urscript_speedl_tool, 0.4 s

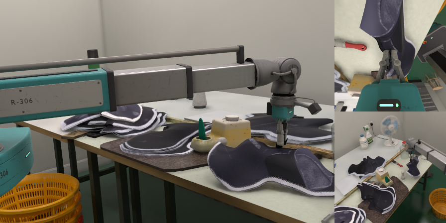R 296 360 1152, -6 100 -7, -65 -9 -75, 3. Camera 483, -1 22 98, 100 6 0

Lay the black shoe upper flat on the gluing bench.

speedl(in_tool([0.000, -0.009, 0.101, -0.01, 0.00, 0.00]), a=5)
rq_move(254)
